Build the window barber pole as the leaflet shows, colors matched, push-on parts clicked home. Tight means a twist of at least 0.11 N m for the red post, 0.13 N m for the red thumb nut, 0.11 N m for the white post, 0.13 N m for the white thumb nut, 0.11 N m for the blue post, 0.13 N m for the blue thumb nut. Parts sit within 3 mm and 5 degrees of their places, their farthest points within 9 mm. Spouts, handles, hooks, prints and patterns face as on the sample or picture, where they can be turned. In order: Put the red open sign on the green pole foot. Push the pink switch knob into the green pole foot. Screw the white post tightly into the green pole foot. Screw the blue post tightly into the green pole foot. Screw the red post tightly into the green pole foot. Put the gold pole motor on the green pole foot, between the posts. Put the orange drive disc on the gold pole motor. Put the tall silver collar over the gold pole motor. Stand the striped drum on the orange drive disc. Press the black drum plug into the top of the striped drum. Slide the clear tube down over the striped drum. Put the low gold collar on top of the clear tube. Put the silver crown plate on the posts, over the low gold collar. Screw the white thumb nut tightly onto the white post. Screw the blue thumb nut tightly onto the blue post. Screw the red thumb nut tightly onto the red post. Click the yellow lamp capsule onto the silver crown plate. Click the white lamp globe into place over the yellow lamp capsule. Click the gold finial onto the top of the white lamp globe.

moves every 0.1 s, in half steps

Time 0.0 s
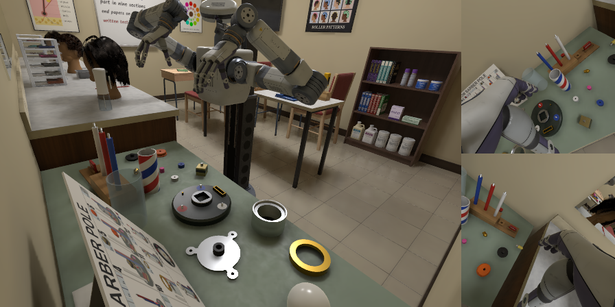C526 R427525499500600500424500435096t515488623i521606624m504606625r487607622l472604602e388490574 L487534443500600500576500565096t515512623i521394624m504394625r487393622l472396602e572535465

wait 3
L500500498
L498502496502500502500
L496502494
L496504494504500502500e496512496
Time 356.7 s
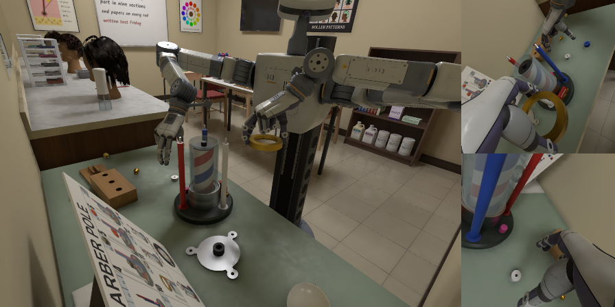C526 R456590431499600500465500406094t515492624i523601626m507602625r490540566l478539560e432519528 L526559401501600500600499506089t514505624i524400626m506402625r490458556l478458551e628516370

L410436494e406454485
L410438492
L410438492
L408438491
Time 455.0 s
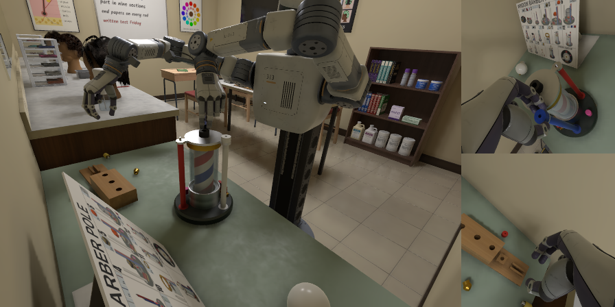C526 R396561443500600500435500424034t515522624i524571625m506571625r490540566l479539560e435513542 L484555413500600500482500598020t516472624i524439626m506437625r490460566l479461560e547492396

L502498502500602500500t501480494i498508496m500509496
L502498502500584500500t501479494i498509497m500509496r500500497l501500497e553504451
L502498500500558500500i498511497m499511496r500500497
L500498500500554500500r500500497l501499497
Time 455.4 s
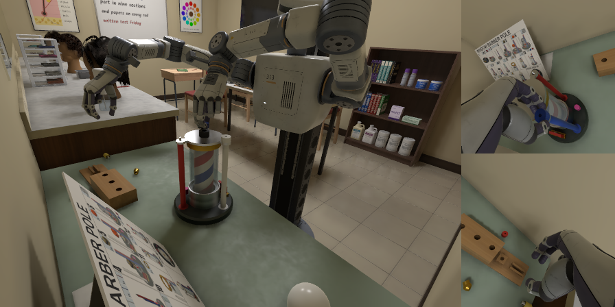C526 R396561443500600500435500424034t515522624i524571625m506571625r490540566l479539560e435513542 L484554414501600500536500593017t517470624i524439626m506438625r490460562l479461556e558489389

L500498500500562500500i498511496r500500497
L502498498502570500500r500500497l500500498
L502498498502570502500r500499497l500500498e557522458
L502498498500570502500
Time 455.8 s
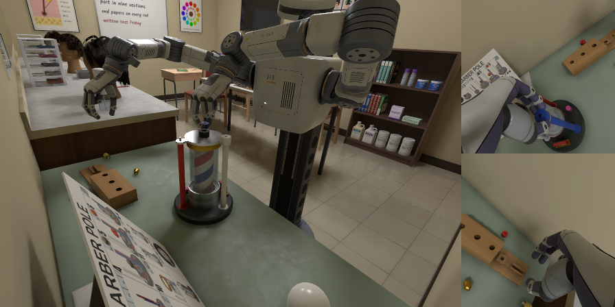C526 R396561443500600500435500424034t515522624i524571625m506571625r490540566l479539560e435513542 L484554414500600500575500566016t518470624i523439625m505439625r490459559l479460553e568493381

L502498500500570500500t498480493m501509496r500499498l500499498
L500498500502570500500
L500498498502572500500
L502498498502572502500t497481493r499499499l500499499e537538473
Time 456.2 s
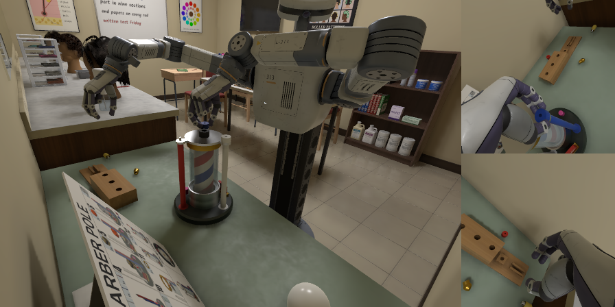C526 R396561443500600500435500424034t515522624i524571625m506571625r490540566l479539560e435513542 L484554414501600500598499522017t517470624i523438625m507439625r490459557l479459552e577501373

L500498498500572500500t497483494i499510497m499508496
L500498500500570500500t497481493i499512496m499509495l500499499
L500498498502570500500t496481493r500499499
L500498498502570500500i498511496m500509496
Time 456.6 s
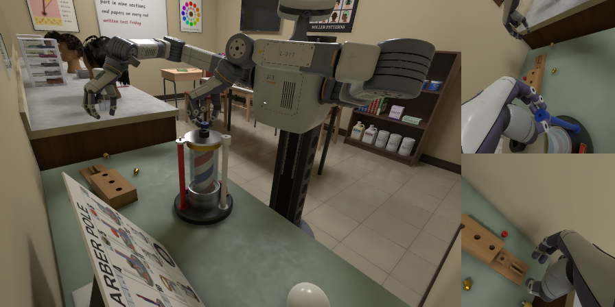C526 R396561443500600500435500424034t515522624i524571625m506571625r490540566l479539560e435513542 L485554414501600500598499479016t519469624i524440625m505438625r490458556l478458551e581509369

L500498496500572500500t494481494r500499499
L500498498500572500500
L500498498500570500500t491482494
L500500498500492500500
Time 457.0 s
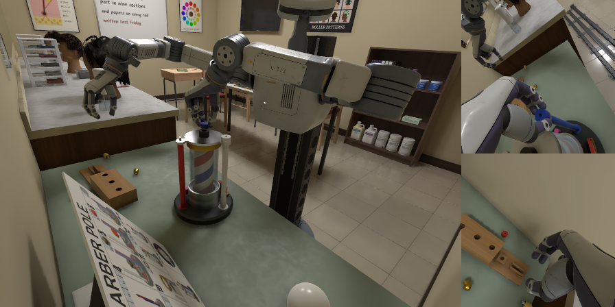C526 R396561443500600500435500424034t515522624i524571625m506571625r490540566l479539560e435513542 L484554414500600500575500434016t519469624i524438625m505439625r490457556l478458551e577519368

Lt489482493
hold
hold
Lt498482494
